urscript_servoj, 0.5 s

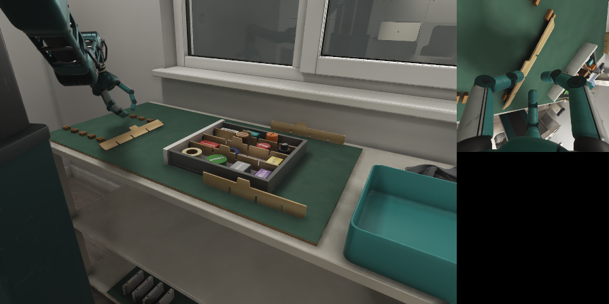R joints -22 46 58 -2 -95 130, 582 121 93, -6 -58 -81, -33 -75 57, 34, tips 0 -27 151, 21 12 151, -21 12 150. Torso joints 624. Base. Camera -342 -352 407, 89 10 -43, 12 -99 1
servoj([-0.3904, 0.8067, 1.0209, -0.0321, -1.6570, 2.2628])
rq_move(196)
set_thumb([0.000, -0.027, 0.151])
set_index([0.021, 0.012, 0.151])
set_middle([-0.021, 0.012, 0.150])
set_torso([0.624])
set_base([0.000, 0.000, 0.0000])

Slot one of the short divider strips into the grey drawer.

servoj([-0.3954, 0.8141, 0.9374, -0.0480, -1.5914, 2.2680])
rq_move(207)
set_thumb([0.000, -0.022, 0.151])
set_index([0.018, 0.010, 0.150])
set_middle([-0.018, 0.010, 0.150])
set_base([0.000, 0.000, 0.0001])
